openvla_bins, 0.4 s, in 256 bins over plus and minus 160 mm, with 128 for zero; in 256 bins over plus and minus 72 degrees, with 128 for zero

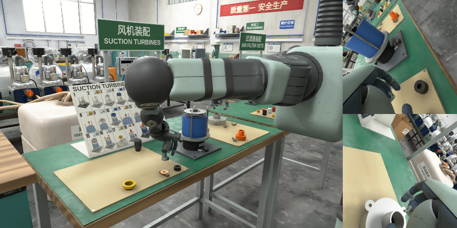R 264 -22 1382, -2 97 26, -95 -10 29, 27, tips 13 12 91, 13 66 92, 5 36 62, -8 33 55. L -6 152 863, -2 96 27, -44 23 -87, 16, tips 14 -19 91, 14 -60 92, 6 -36 62, -8 -34 55. Base. Camera 416, 1 -97 -26

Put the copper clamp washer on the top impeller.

128 128 128 128 128 128 86 128 128 128 128 128 128 128 128 128 128 128 128 121 140 119 128 128 128 65 128 130 129 128 126 128 128 128 128 128 128 128 128 128 128
